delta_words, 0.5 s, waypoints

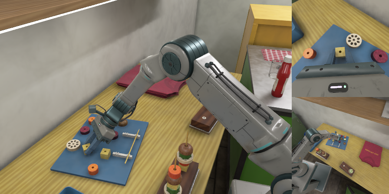R -222 629 642, -63 71 -32, -44 1 90, 28. Base. Camera 657, 0 53 85, 100 0 0

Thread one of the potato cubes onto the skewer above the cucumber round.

R right 10 up 30 away 5 close 10 B500500499
